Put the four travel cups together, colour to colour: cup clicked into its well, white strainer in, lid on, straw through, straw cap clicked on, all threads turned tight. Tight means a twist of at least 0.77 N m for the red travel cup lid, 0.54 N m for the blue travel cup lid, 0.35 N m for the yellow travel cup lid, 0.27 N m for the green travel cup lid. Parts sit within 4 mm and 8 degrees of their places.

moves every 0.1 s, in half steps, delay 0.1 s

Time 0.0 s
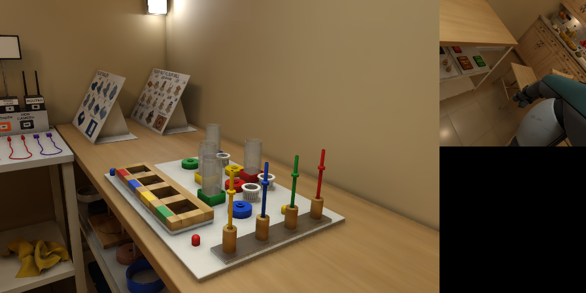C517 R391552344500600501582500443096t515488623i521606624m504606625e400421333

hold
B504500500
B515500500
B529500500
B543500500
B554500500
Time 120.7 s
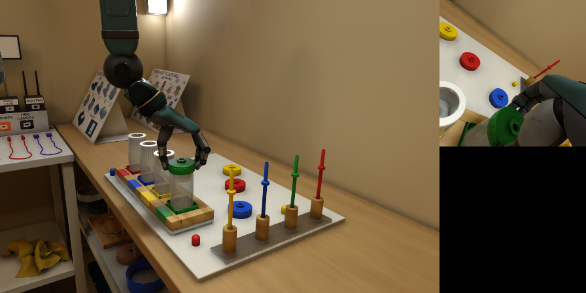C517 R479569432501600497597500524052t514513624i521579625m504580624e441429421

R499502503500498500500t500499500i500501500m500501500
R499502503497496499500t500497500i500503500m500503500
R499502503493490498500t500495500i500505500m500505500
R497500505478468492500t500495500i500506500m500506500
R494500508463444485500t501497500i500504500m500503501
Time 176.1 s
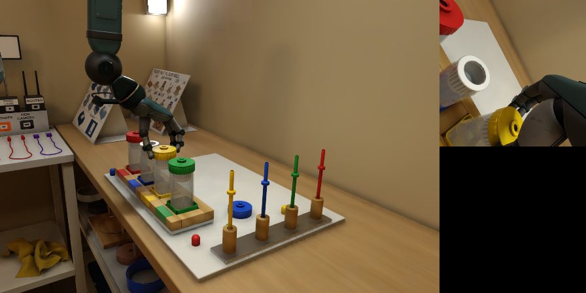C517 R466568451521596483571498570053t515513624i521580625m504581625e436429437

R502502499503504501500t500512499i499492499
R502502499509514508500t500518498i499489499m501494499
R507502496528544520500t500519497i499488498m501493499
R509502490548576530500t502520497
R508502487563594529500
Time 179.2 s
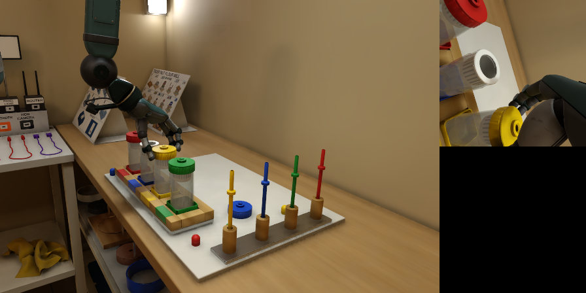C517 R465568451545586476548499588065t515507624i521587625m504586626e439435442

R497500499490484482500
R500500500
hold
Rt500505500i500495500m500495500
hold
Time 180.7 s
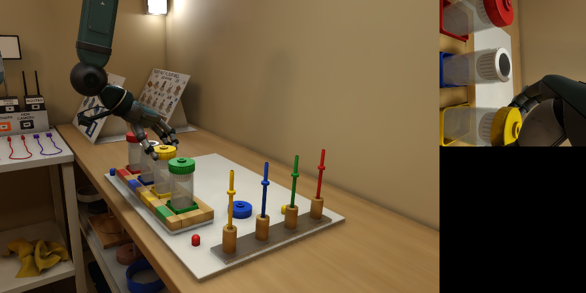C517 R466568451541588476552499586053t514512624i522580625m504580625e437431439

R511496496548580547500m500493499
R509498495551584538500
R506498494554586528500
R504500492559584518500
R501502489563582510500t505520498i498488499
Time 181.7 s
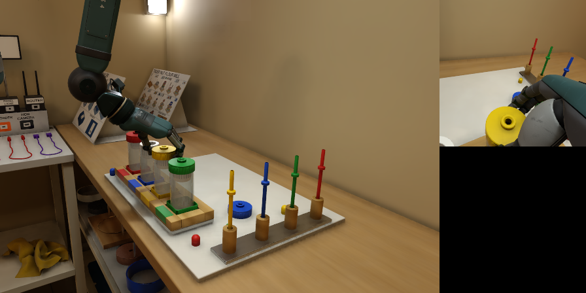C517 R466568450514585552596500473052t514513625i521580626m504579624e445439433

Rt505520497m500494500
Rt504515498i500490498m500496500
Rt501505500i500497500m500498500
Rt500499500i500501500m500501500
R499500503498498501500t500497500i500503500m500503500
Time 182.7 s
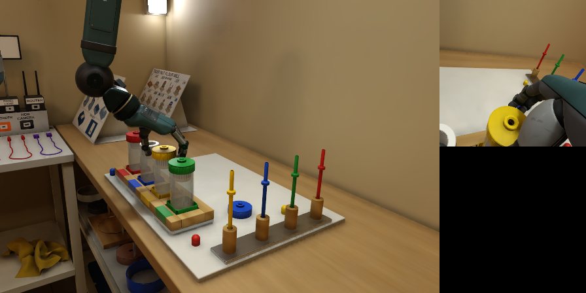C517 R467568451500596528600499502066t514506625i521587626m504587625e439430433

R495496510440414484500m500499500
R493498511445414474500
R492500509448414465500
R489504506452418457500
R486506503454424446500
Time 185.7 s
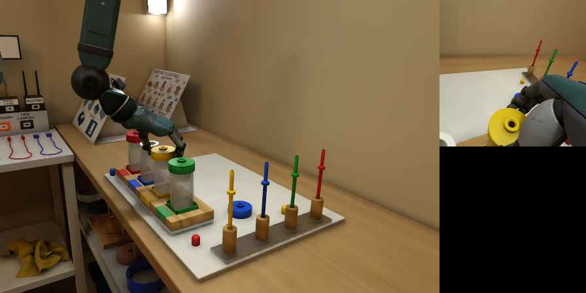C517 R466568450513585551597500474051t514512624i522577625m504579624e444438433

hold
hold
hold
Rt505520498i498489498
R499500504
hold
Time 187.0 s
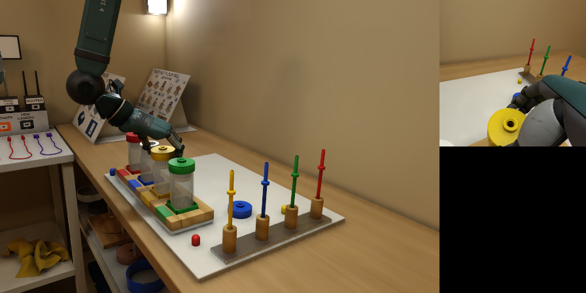C517 R467568451513585551597500475056t515509625i521579625m503580624e444438433

R504496511443442507500m500506501
R503494514433424502500t500499500i500504500
R498496513435416495500m501501501
R498498511440414484500
R495500510445414474500t500501500
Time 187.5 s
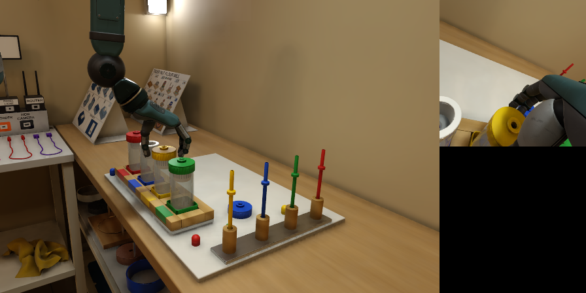C517 R466568452499600505595500533066t515506625i521587626m504587625e437428435

R490500508448414465500
R487504506451416455500
R486506503454422446500
R485508501461434439500
R491504499475460458500
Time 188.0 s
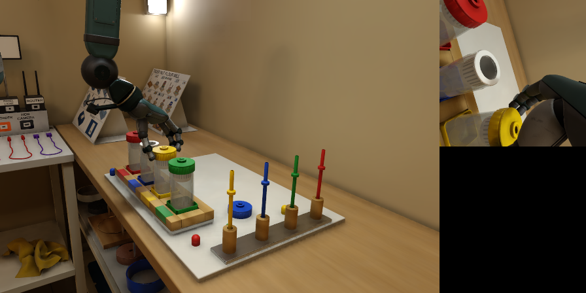C517 R465568452545586476547499588065t515507625i521587626m504587626e439435442

hold
hold
R500500500500500500500
Rt500504500i500496500m500495500
hold
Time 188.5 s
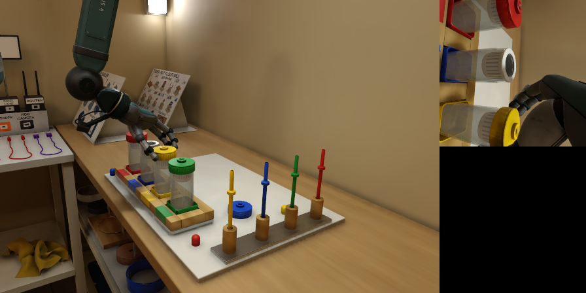C517 R465568452559577477536500593065t515507625i521587626m504586626e440438443

Rt500504500i501496500m500495500
R499500498501502502500t500504500i501495500m500495500
Rt500504500i500495500m500495500
Rt500499500i500499500m500499500
R500500500501502502500t501507499i500497499m500498499
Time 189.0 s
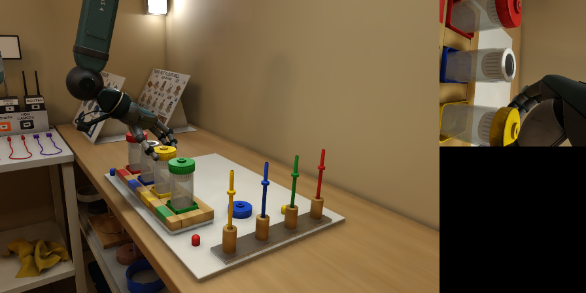C517 R465568452558578477537500593055t515510625i521580626m504580626e440438443

R500500500502504506500t501515499i500493499m500496499
R503500501506510513500t501520498i500489499m500494499
R508496499519532532500m500494499
R513494500534556550500t502520498i499487499m500492499
R512494498544574555500t504520497
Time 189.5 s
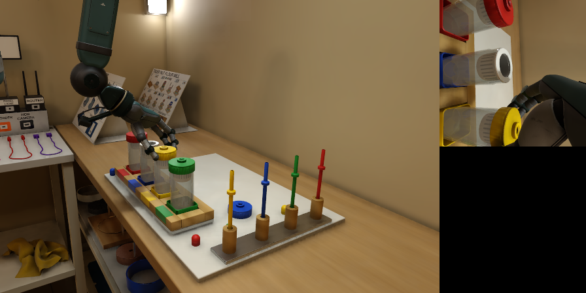C517 R466568452541588477551499586053t513512624i522580625m504580625e437431439

R511496496546580548500m500492499
R509498495551584538500
R506500494554586528500
R503502491557584519500
R501502489563582510500
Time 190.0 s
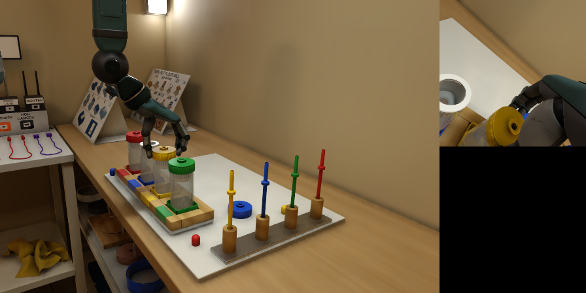C517 R466568451498600508596500529053t513512624i521579626m504579625e438429434

R497506491568580500500
R494506489568570494500
R494504494546544493500
hold
hold
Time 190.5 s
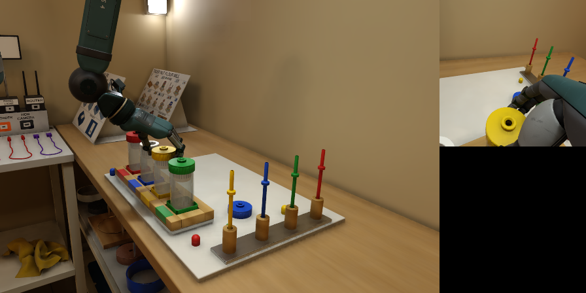C517 R466569450514584552596500473053t513512624i521579626m504579625e445439433

hold
Rt502510499i500494499m500496499
Rt499500500i500499500m500499500
R499500503498498501500t500498500i500502500m500502500
R501500504492492503500t500496500i500504500m500504500
R503498509468468505500t501495500i500507500m500507500
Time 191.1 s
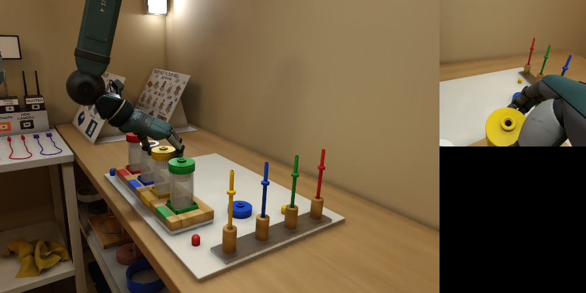C517 R466569451513585551597500475057t513509624i521581626m504581625e444438433

R504496511443442507500t501497500
R502494512433424502500t501499500m500503500
R500496513434416493500t501501500
R498498511440414484500
R495500510446414476500
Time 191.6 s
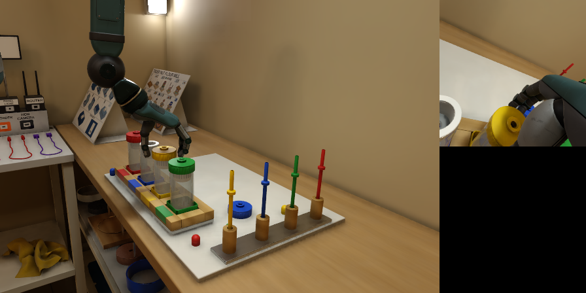C517 R466569451499600505594499533066t514506624i521587626m504587625e437428435

R490500508448414465500
R487502506451416455500
R486506503456422445500
R485508501461434439500
R491506499475460458500
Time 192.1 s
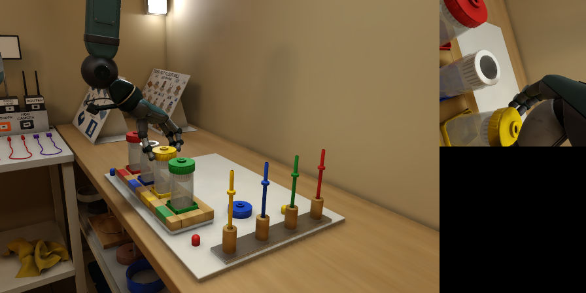C517 R465569452546586476548499588065t515507624i521587626m504587625e439436442

R497502499490484482500
R500500500
hold
Rt500506500i500497499m500495500
hold
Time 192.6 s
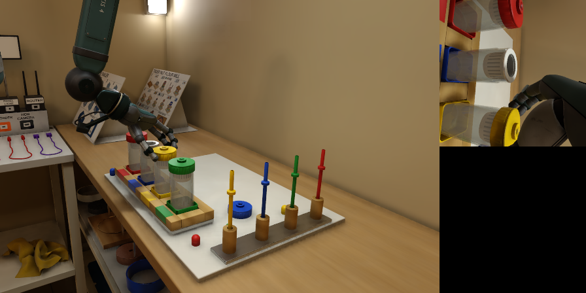C517 R465569452560577477536500593065t515507624i521587626m504587625e440439443

R500500500501502502500i500496499m500495500
Rt501500500i500495500m500495500
Ri500494500m500501500
R500500500501502502500
Rt500504500i500499500m500499500
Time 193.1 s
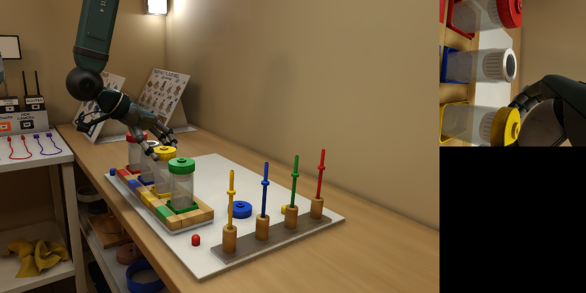C517 R465569452559578477537500593057t515509624i521580625m504582625e440438443

R502500499502504506500t500512500i500495500m500496500
R502498499506510513500t501519498i500491499m500493499
R508496499519532532500t502520498i500488499m500494499
R513494500534556550500i500487499m500492499
R514494497544574555500
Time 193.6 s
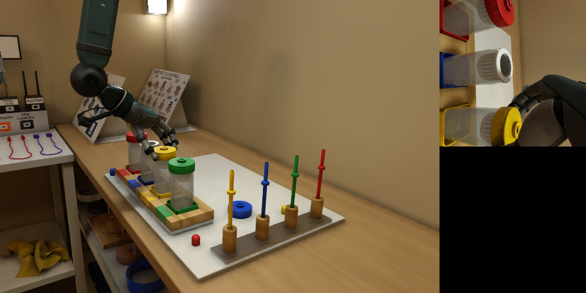C517 R466569452541588477551499586053t514512624i521580625m504581625e437431439

R511496496546580548500t504519497i499487498
R509498495550582536500m500494499
R506498494554584528500
R504500492557586519500
R501502489563584510500
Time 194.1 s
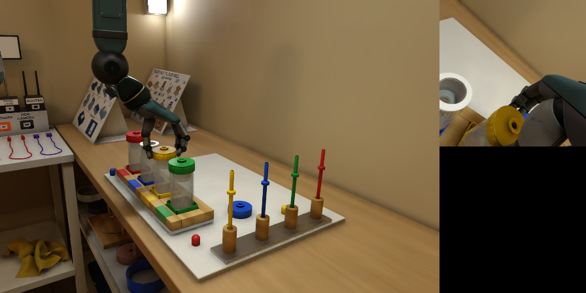C517 R466569451498600508596500529052t513512624i521579626m504579624e438429434

R497504491568580500500
R494506489568570494500
R496504493546544493500
Rt505520497m501495500
hold
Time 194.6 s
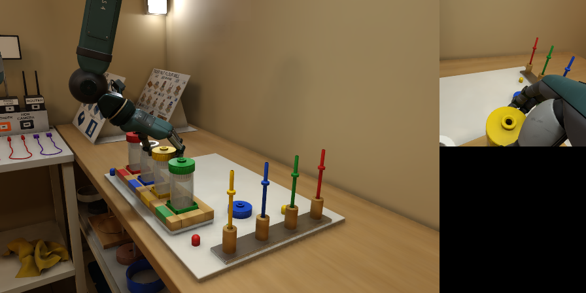C517 R466569450514584552596501473052t513512624i521579626m504579624e445439433

hold
Rt503510499i499494499m500497500
Rt499500500i500499500m499500500
R501500502498498501500t500498500i500502500m500502500
R501500504492492501500t500496500i500504500m500504500
R503498508468468505500t501495500i500507500m500506500
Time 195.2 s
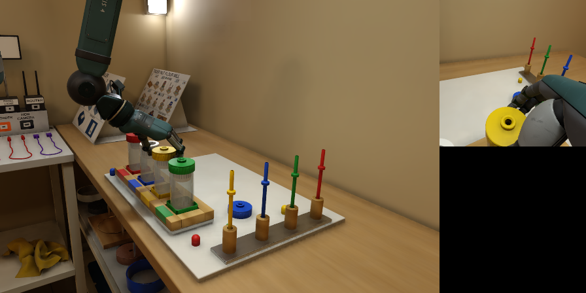C517 R467569451513586550597500476057t514509624i521582626m504581624e445439433

R504496511443442507500t501496500m500506501
R503494514433424502500t501499500i500503500m501503501
R500494513435416495500
R495498510440414484500
R493500511445414474500
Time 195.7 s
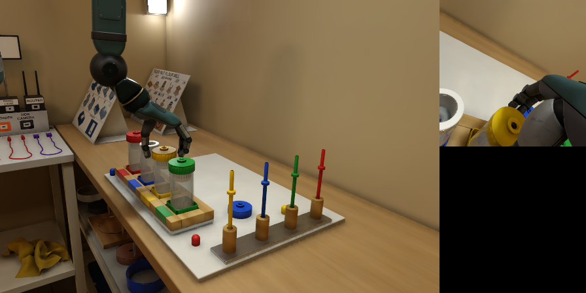C517 R466569452501600500592499540065t514506624i521587626m504586625e437428435

R490502508448414465500
R489502506451416455500
R486506503454422446500
R485508501461434441500
R491506499475460458500
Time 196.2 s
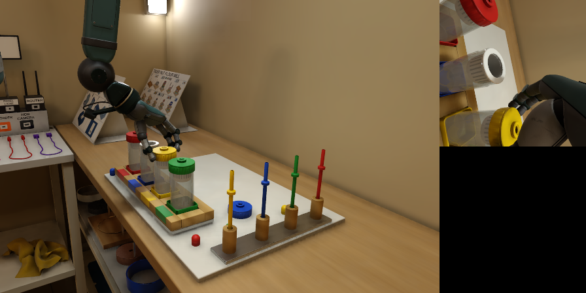C517 R465569452551583476543499590065t515506624i521587626m504586625e439436442

R496502501490484482500
R500500500
hold
hold
hold
hold
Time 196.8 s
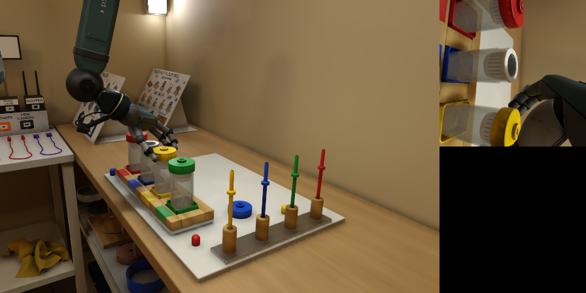C517 R465569452559577477536500593065t515506624i521587626m504586625e440439443

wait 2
Rt501506500i500496500m500495500
hold
R499498498501502502500t500506500i500496500m500495500
Rt500505500i500496500m500495500
R500500500t500499500i500495500m499500500
R500500500501502502500t500501500i499500500
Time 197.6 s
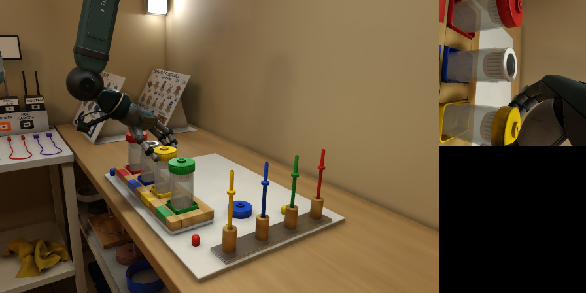C517 R465569451558578477537500593056t515511624i521582626m504581625e440438443

R502500499502504506500t500509500i500497500m500498500
R504498499506510513500t501517498i500493499m500495499
R508496499519532532500t501520498i500489499m501493499
R513494500534556550500i499489499
R515494499543572553500t502519497i499487498m500492499
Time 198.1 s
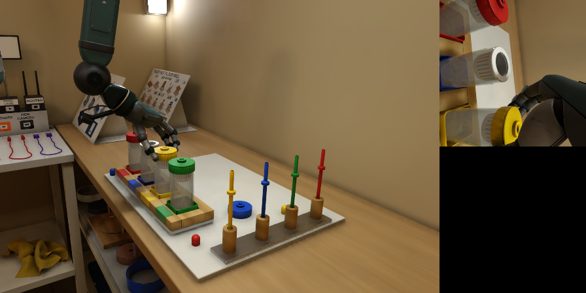C517 R466569451535591477557499582053t513513624i522581626m504581625e437432439

R511496496548580547500t504519497
R509498495551584538500
R508500493554586528500t505520497
R506500492559586518500
R501502491563584510500
